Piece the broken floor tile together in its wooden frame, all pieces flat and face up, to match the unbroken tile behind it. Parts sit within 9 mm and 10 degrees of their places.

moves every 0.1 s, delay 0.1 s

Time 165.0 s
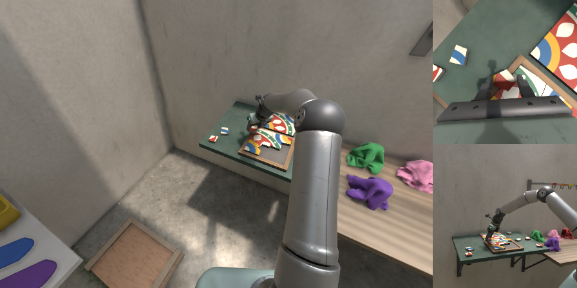C544 R555650432487591539594500533052e565553326

R519502453499493500500
R516502462499494500500
R512502473499496500500
R507502483
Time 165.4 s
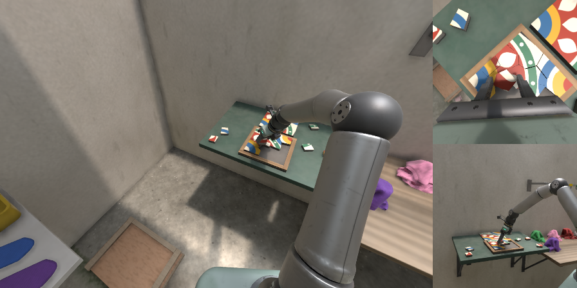C544 R563650413484591537591499542052e573545315

R503502492500499500500
hold
hold
hold
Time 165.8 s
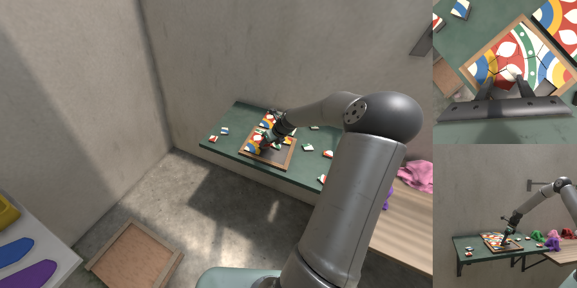C544 R564651410483591537590499543052e574545314

R500504500
R500508500
R499509500500500501500
R499508501
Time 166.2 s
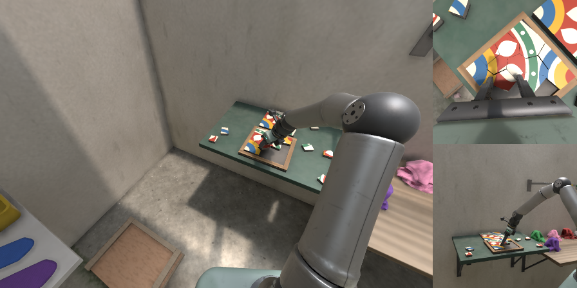C544 R564653410482591537590500543052e575546315

R499506501
R499505502
R499504501
R500503500
